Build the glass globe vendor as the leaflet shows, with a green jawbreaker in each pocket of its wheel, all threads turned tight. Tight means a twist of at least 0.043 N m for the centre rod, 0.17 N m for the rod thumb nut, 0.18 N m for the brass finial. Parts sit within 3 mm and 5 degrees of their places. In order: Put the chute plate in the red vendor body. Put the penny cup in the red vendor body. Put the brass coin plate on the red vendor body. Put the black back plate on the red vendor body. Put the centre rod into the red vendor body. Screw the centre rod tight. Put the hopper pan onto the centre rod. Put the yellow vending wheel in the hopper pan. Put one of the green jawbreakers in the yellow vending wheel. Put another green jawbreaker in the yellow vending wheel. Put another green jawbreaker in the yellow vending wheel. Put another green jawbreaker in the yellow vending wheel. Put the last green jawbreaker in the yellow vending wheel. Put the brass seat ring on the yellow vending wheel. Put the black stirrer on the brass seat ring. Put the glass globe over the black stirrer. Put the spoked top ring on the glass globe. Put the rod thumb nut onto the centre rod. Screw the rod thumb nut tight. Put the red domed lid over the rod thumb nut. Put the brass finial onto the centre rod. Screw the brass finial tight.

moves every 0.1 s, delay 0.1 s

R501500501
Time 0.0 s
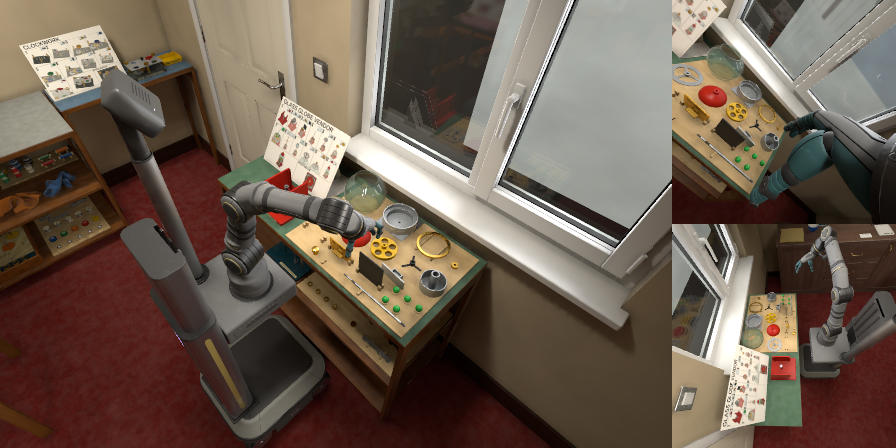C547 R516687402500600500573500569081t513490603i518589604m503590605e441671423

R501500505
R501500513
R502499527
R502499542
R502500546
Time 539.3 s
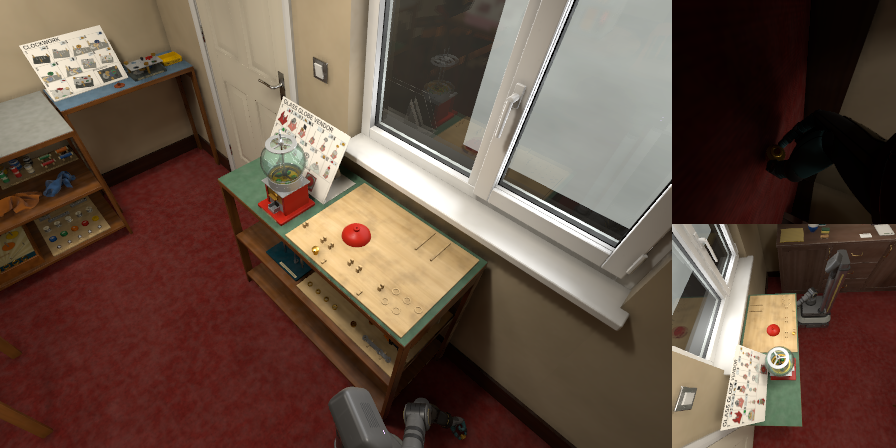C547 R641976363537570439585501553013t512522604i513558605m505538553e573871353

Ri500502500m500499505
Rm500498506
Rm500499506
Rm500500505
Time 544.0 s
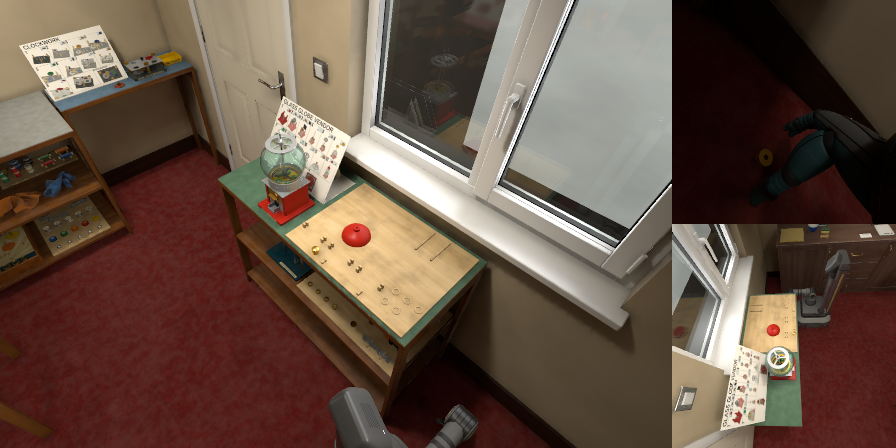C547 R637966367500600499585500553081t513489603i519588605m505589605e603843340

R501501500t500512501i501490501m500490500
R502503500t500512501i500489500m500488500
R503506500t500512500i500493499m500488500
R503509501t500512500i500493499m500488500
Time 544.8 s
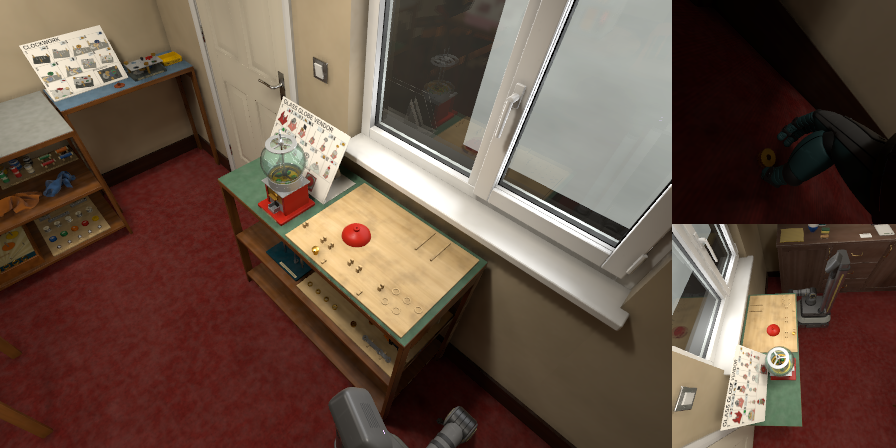C547 R638971367500600499585500552040t513513605i520565606m505566605e603848340

R503512501t500505499i500498499m500496499
R502512500t500502500i500498500m500498500
R501511500t500505499i500497500m500497499
R500511500t500499500i500500501m500500501
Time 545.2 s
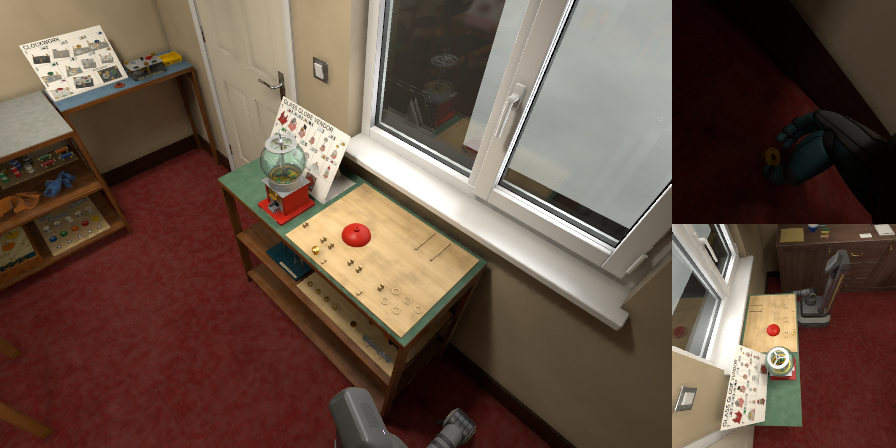C547 R639975367500600499585500552035t513516604i520563605m505563605e603852339

R500508500m500501500
R500506500
R500503500
hold
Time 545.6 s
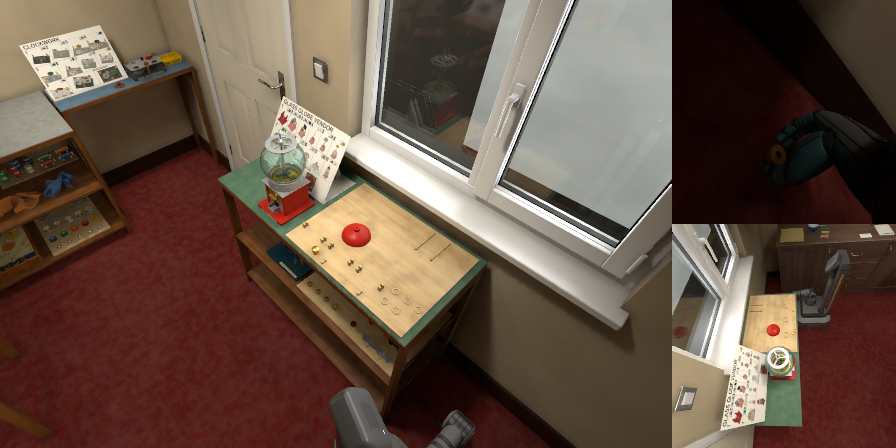C547 R639977367500600499585500552036t513515604i520564606m505564605e603854339

hold
Rt500501500i500497499m500499500
Rt500505500i500493499m500495500
Ri500494500
Ri500496500m500496500
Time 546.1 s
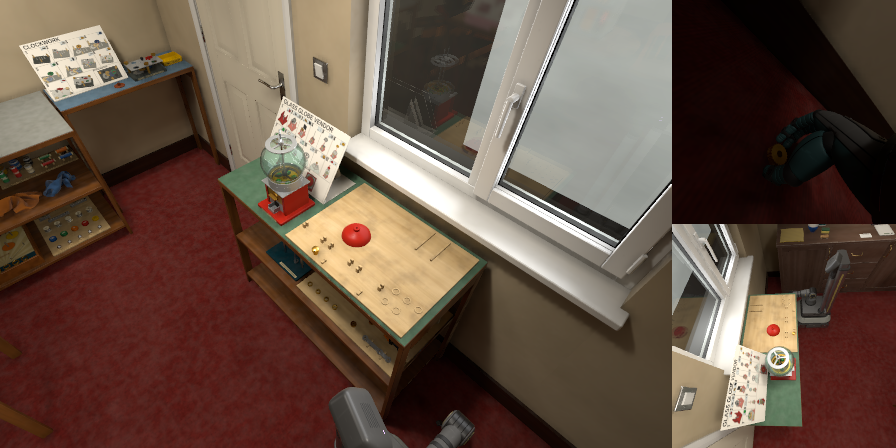C547 R639977367500600499585500552029t513518604i520559605m505560605e603854339

Rt500504500i500496500m500496500
Ri500495500m500496500
Rt499504500i500495500m500496500
Rt499504500i500495500m500496500
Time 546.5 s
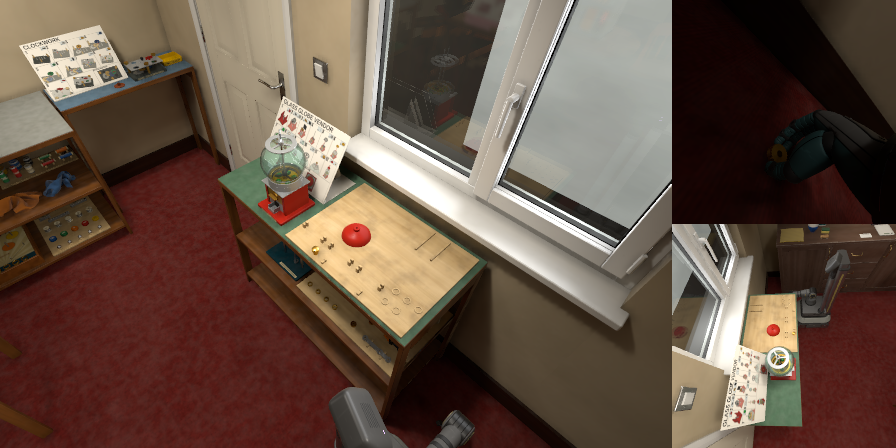C547 R639977367500600499585500552021t513521604i520555605m505556605e603854339

Rt500499500i500500499m500496500
Rt500501500i500498500m500499500
Rt501508498i499496499m500498499
Rt501513497i499494499m500497498
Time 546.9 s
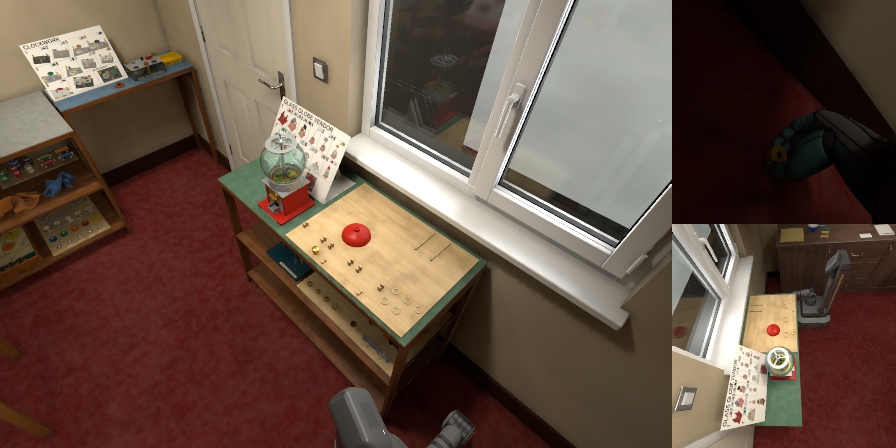C547 R639977367500600499585500552020t513521605i520553605m505554605e603854339

hold
R500498500i499494498m500495498
R500494500
R500487500
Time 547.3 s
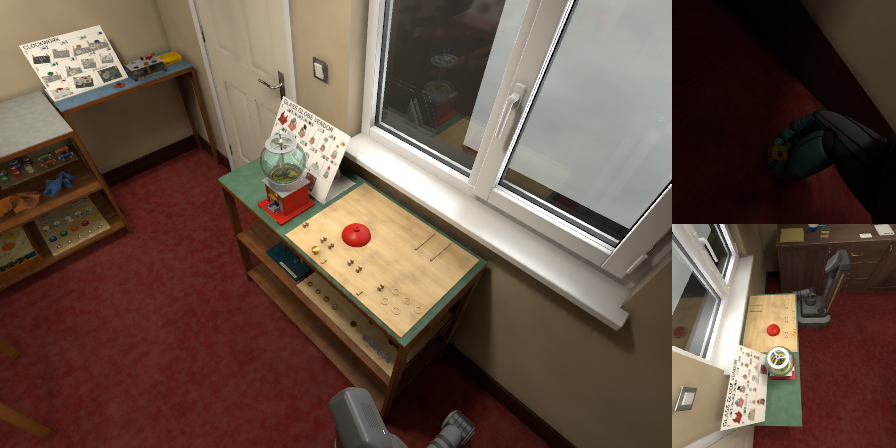C547 R639977367500600499585500552017t513523604i520552605m505554605e603854339

R500479500
R501477501
R500479500
R500485500t501511497
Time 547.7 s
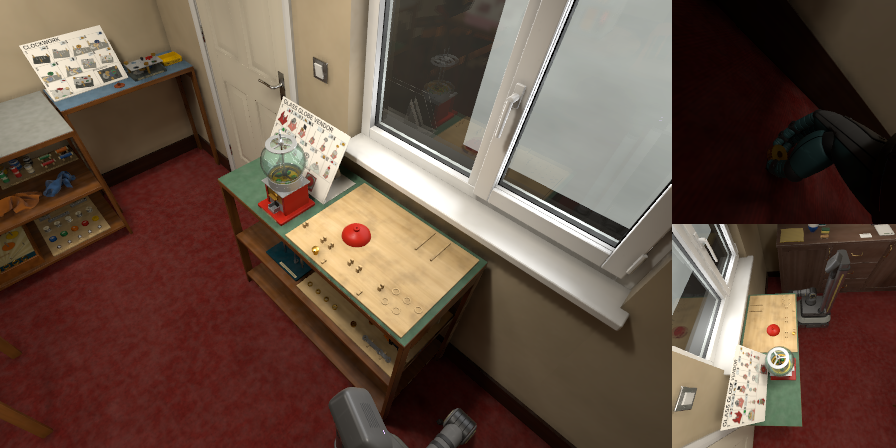C547 R639971367500600499585500552017t513523604i520552605m505554605e603848340

Rt501512497i499494498
hold
Rm500494498
hold
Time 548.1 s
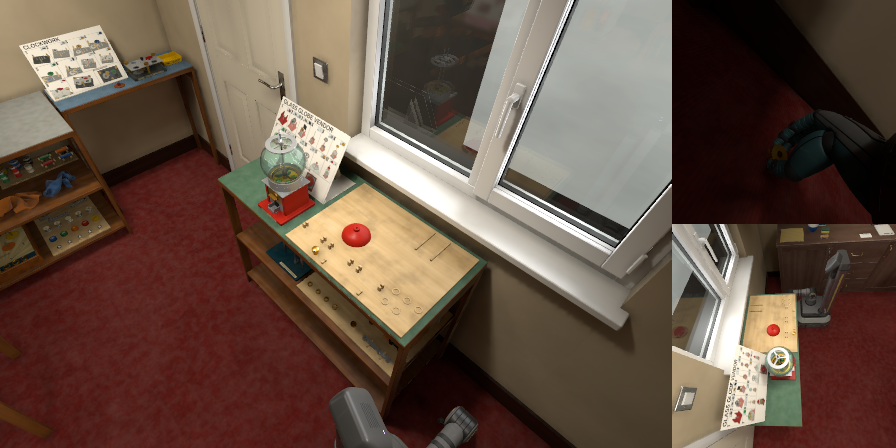C547 R639968367500600499585500553017t513523604i520552605m505554605e603845340

Rt501513496i499493498
hold
hold
R499492500501498500500
R498483500501497500500
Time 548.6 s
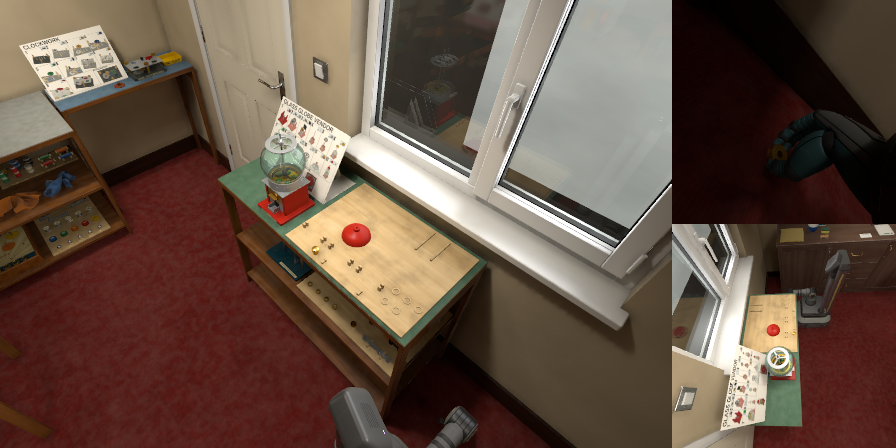C547 R639968367500600499585500553017t513524604i520552605m506554605e603845339

R495468501500495500500
R493455501500493500500
R491445501500491501500
R491440501500490501500t501514496m499493498
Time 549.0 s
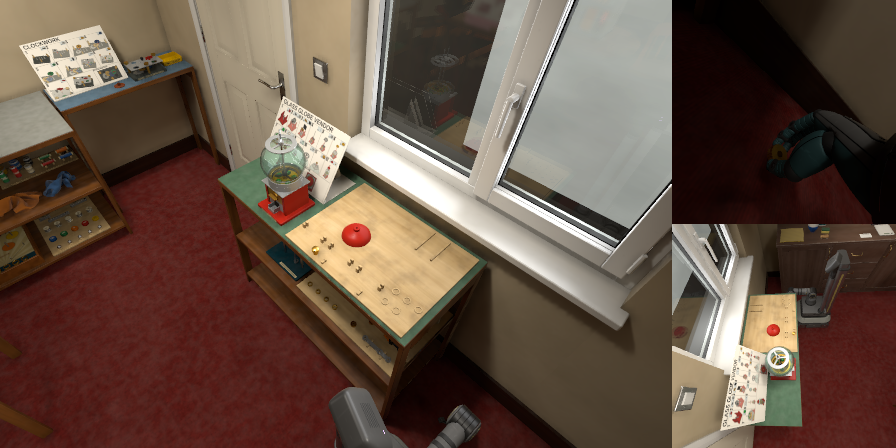C547 R638958367500600500582500557017t513524604i520552605m506554605e603833338

R492438501500491501500i498492498
R493436501500492500500
R495434501m500493497
R498432501
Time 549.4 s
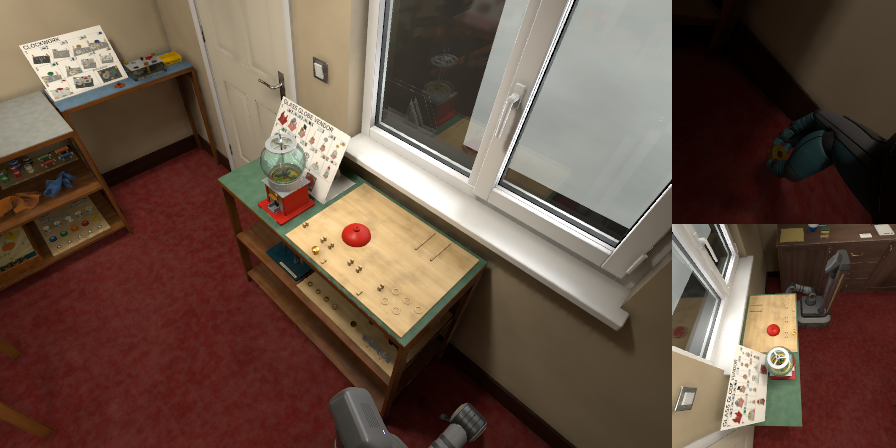C547 R635938368500600500576500565017t513524604i520552606m505554605e600814332

R500431501499498501500
R500431501
R500431502
R500430502500499500500
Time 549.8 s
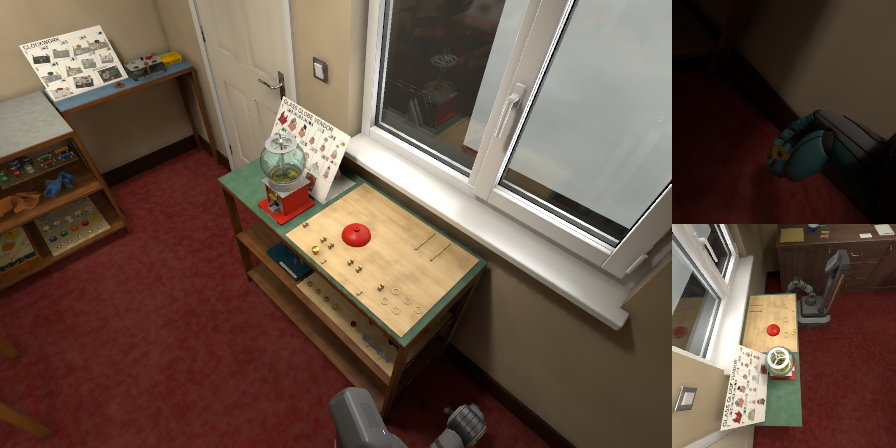C547 R635917368500600500574500567017t513524604i520552606m505554605e590798324

R501430502
R501430502
R501430502
R501431502500499501500
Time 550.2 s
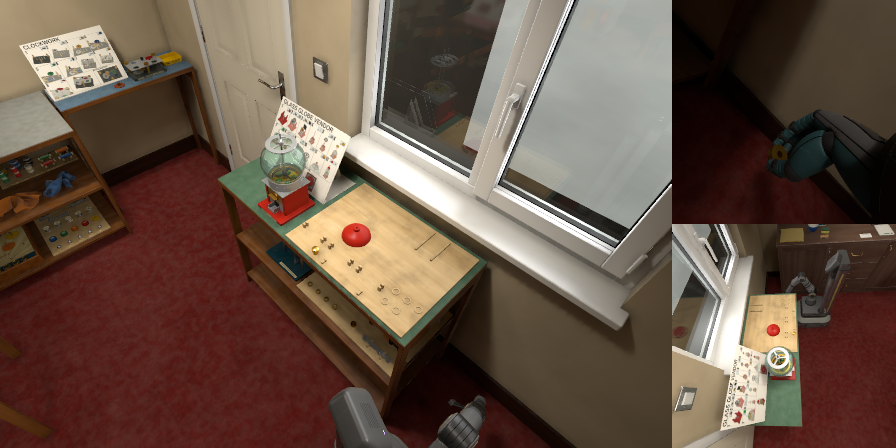C547 R635892369500600500574500567017t513524604i520552606m505554605e579787314

R501431502
R501431502
R501431502500499500500
R501434502
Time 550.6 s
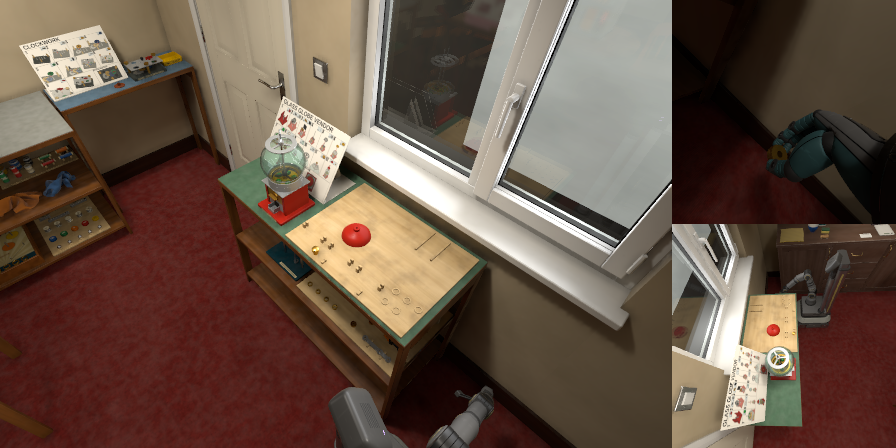C547 R635873370500600500573500568017t513524604i520552606m505554605e569782306

R500445502
R500458501
R500475501
hold
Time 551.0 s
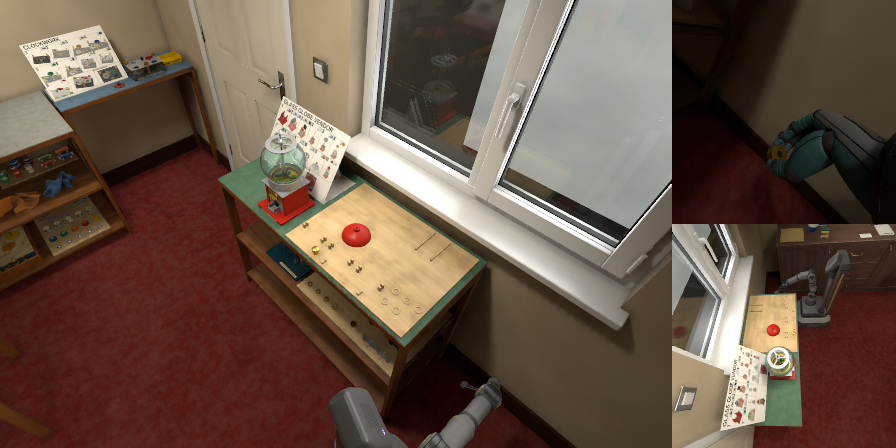C547 R635856370500600500573500568017t513524604i520552606m505554605e563780303

hold
hold
hold
R500499500
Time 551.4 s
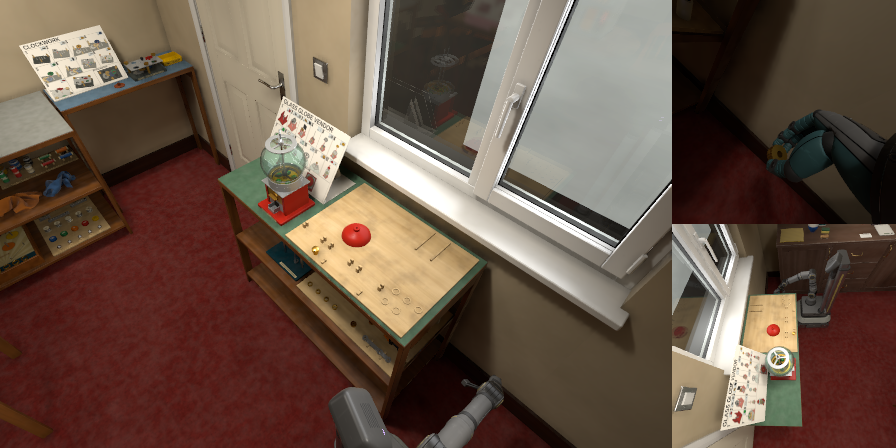C547 R635854370500600500573500568017t513524604i520552606m505554605e562780303

Rt500514496
R500498500
R500495500e500495500
R501491500t500512497i499494498m500495498e501491500
R501486500t500510497i499495498e501486500
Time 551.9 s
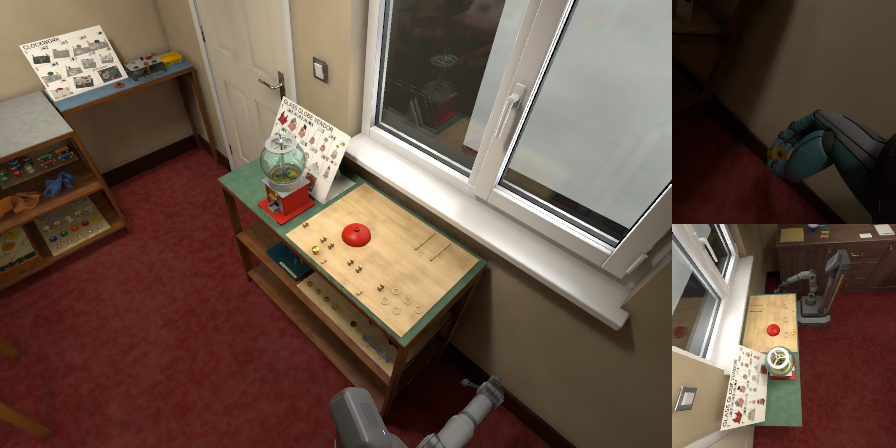C547 R635853370500600500573500568017t512523604i520552606m505554605e562779303

R501483500e501482501
R500478500m500495498e500478501
R500474500e500474500
R500470500e499472500
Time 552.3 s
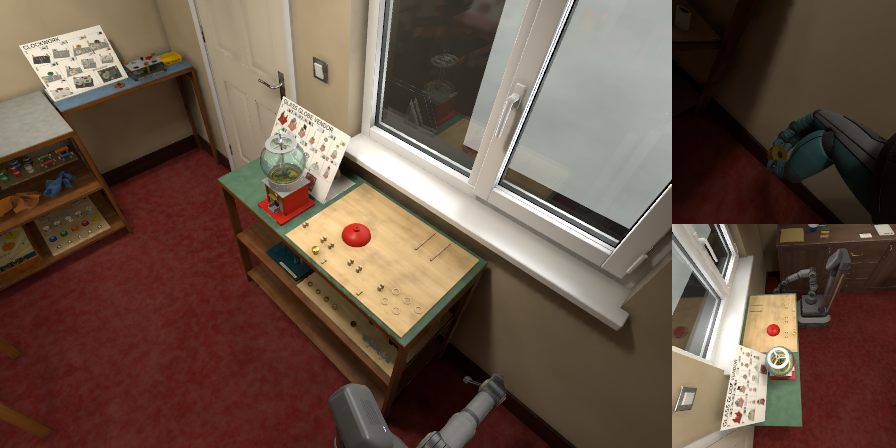C547 R635846370500600500573500568017t512523604i520552605m505554605e562773303

R500466500e499471499
R500466500e499471499
R501468500e499471500
R501469500e500471500
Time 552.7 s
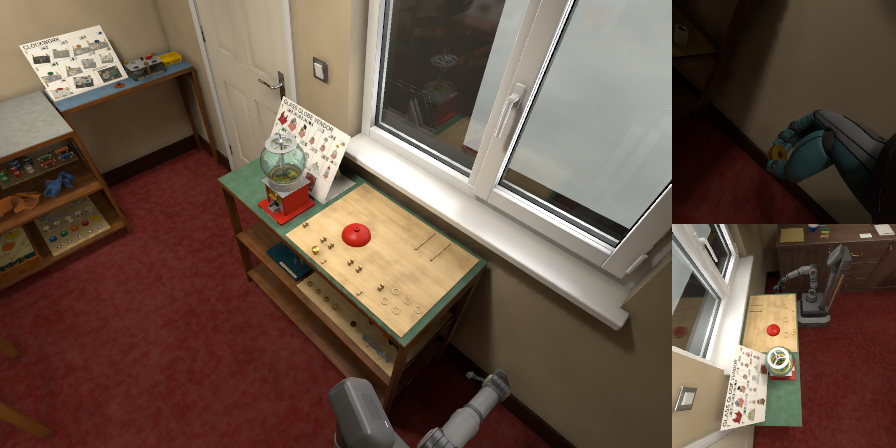C547 R636836370500600500573500568017t512523604i520552605m505554605e562763302

R500471500e500471500
R500471500e500471500
R500471500e500471500
R500470500e500471500
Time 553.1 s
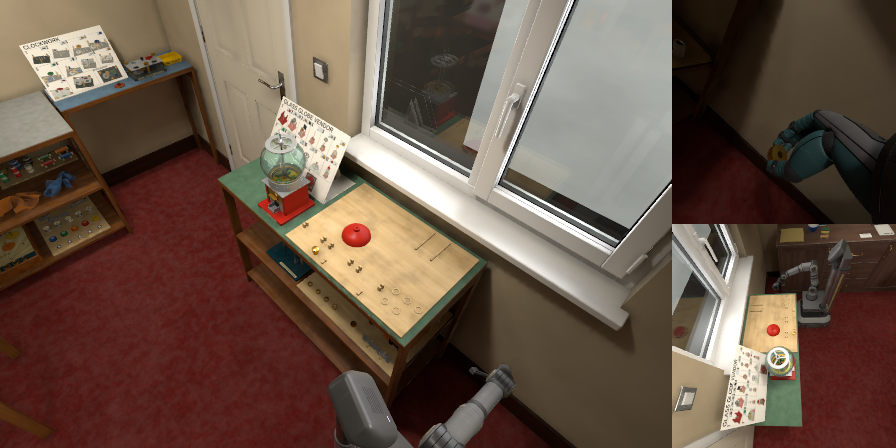C547 R635827370500600500573500568017t512523604i520552605m505554605e562754302

R501471500e500471500
R501471500e500471500
R501472500e501471500
R500471500e500471500
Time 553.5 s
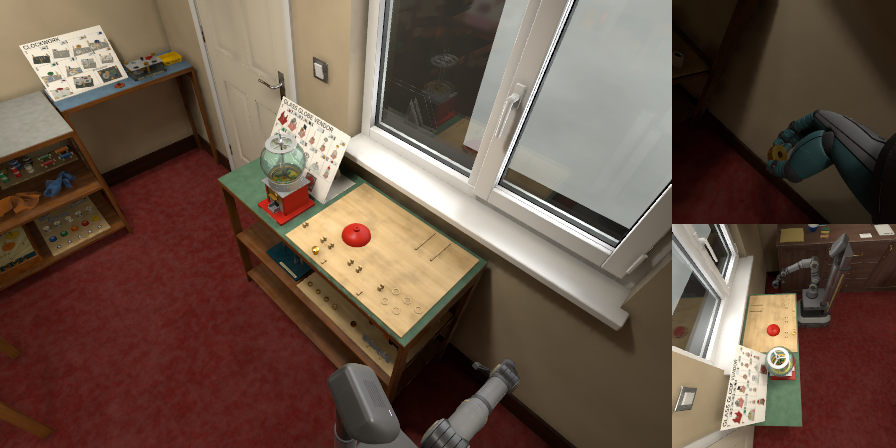C547 R635817370500600500573500568017t512523604i520552605m505554605e562745302

R500471500e500471500
R500470500e499471500
R500470500e500471500
R501471500e500471500
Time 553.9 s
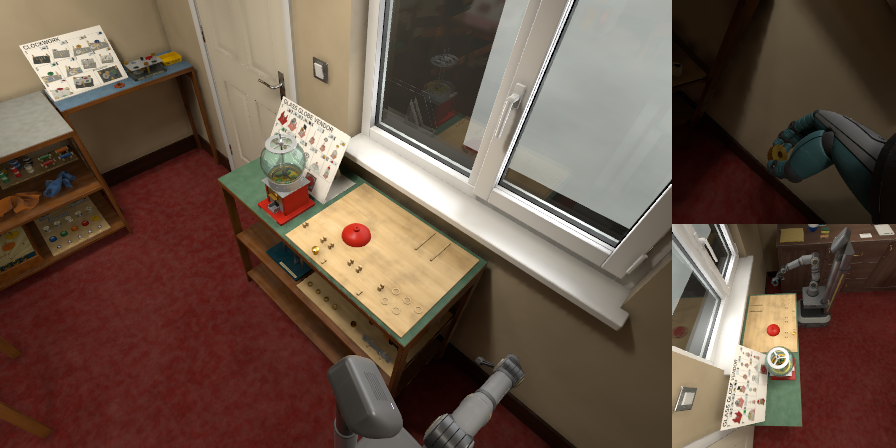C547 R635808370500600500573500568017t512523604i520552605m505554605e562736302

R501472500e501471500
R501471500e500471500
R500471499e500471500
R500470500e499471500
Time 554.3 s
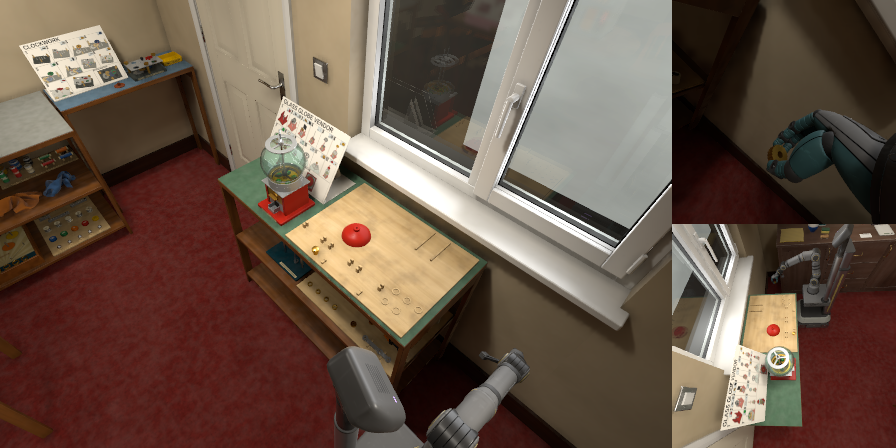C547 R635798370500600500573500568017t512523604i520552605m505554605e562727302

R500471500e500471500
R501470500e500471500
R501471500e500471500
R500471500e500471500
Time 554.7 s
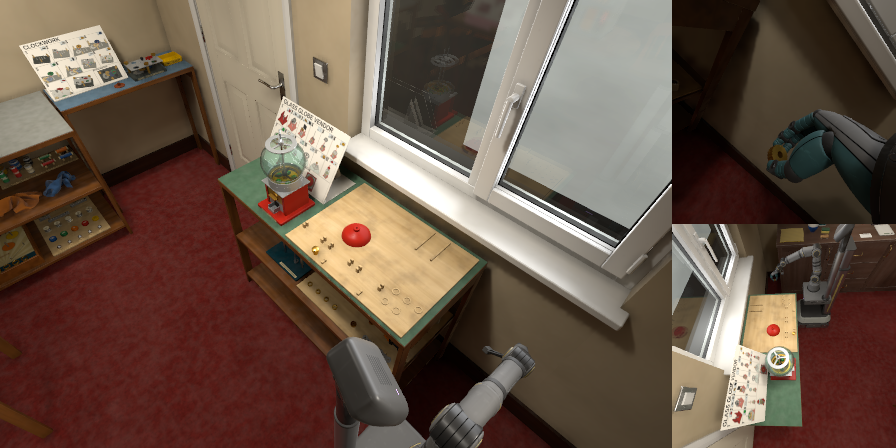C547 R636790370500600500573500568017t512523604i520552605m505554605e562717302

R500471500e500471500
R500470499t502510498e500471500
R501470500e500471500
R501471500e500471500
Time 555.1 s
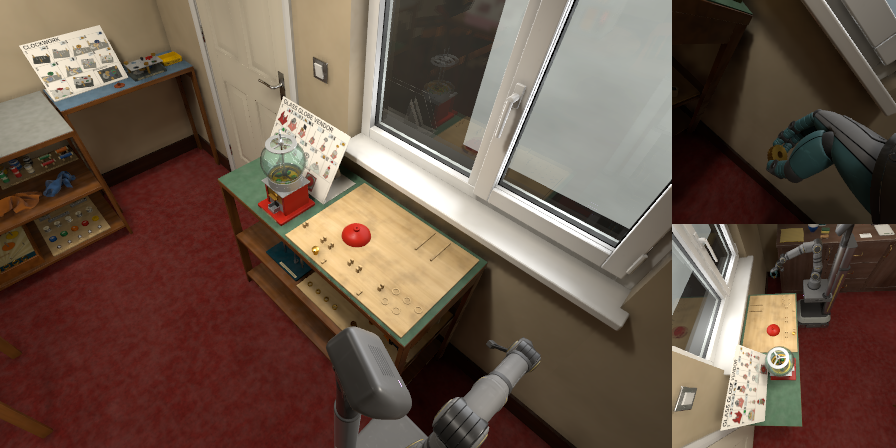C547 R635781370500600500573500568017t513523604i520552605m505554605e562708302

R501472500e501471500
R500472500e500471500
R500472500e500471500
R500471500e500471500
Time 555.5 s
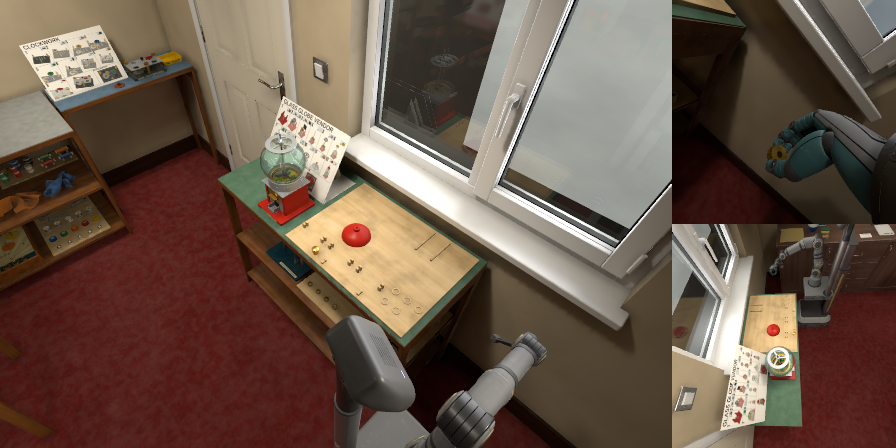C547 R635772370500600500573500568017t513523604i520552605m505554605e562699302

R501470500t500511497e500471500
R501470500e500471500
R501471500t500512497m500495498e500471500
R500473500e501471501
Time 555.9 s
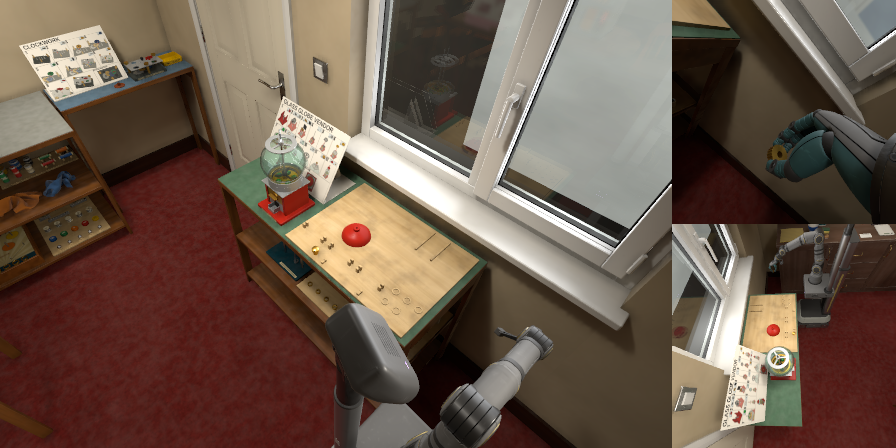C547 R635762370500600500573500568017t513523604i520552605m505554605e562690302

R500476500e502471501
R501480500e502475501
R501484500e501481501
R501489500e500488500
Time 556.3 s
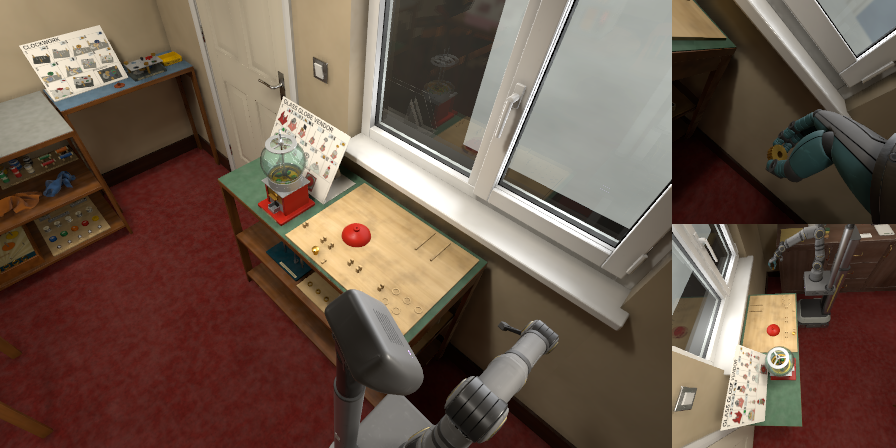C547 R635756370500600500573500568017t513523604i520552605m505554605e562682303

hold
hold
hold
hold
R500497500
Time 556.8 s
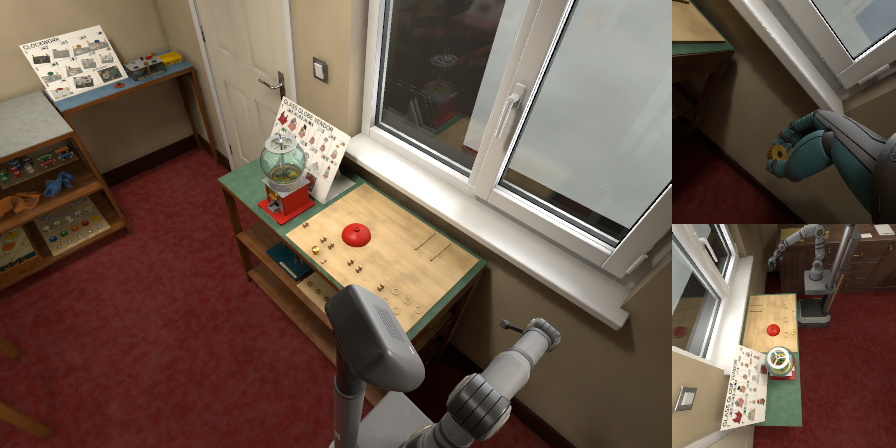C547 R636754370500600500573500568017t513523604i520552605m505554605e563680303

R500494500e500494500
R500487500e500487500
R501480500e500479500
R501473500e500475500
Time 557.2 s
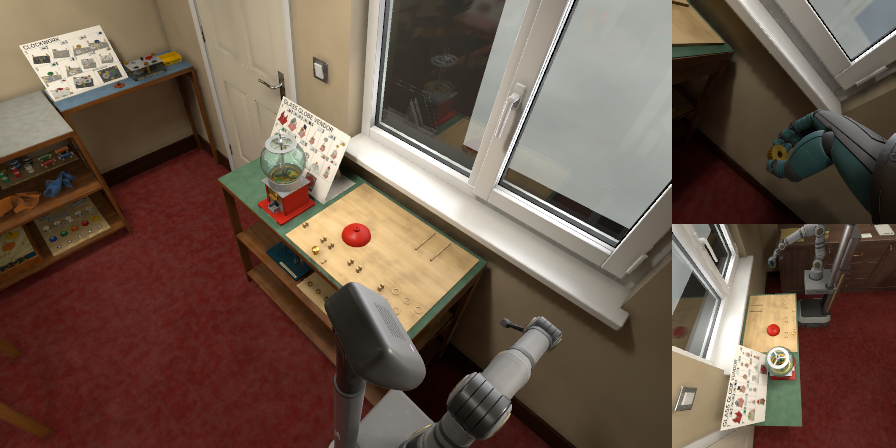C547 R635751370500600500573500568017t513523604i520552605m505554605e562677303

R500466500e498472499
R500465499e498471499
R500467499e499471499
R501470500e500471500
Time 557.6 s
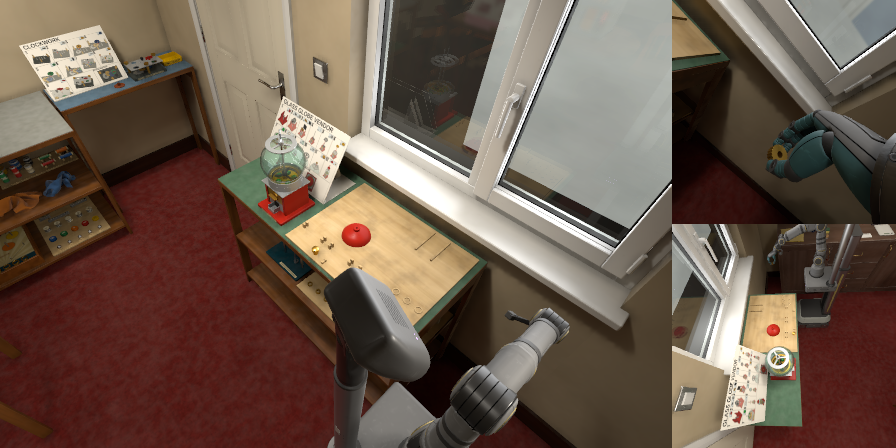C547 R635741370500600500573500568017t513523604i520552605m505554605e562668302

R501471500e500471500
R501471500e500471500
R501471500e500471500
R501471499e500471500
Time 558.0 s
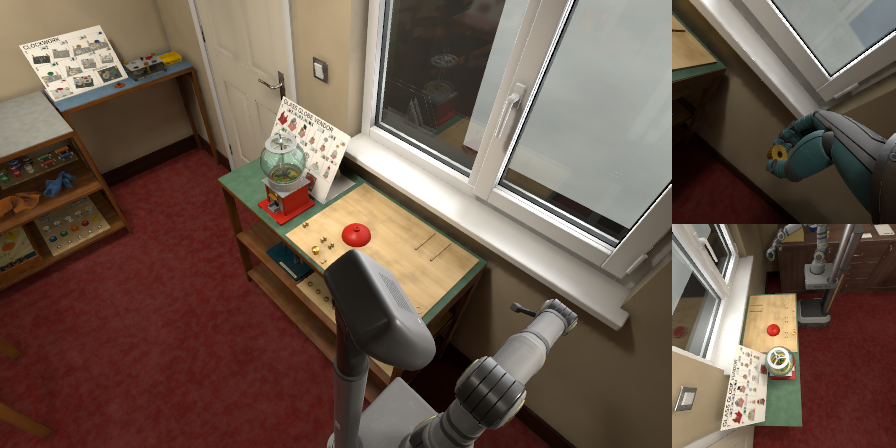C547 R635730370500600500573500568017t513523604i520552605m505554605e562659302

R501471500e500471500
R500471500e500471500
R500471500e500471500
R501471500e500471500
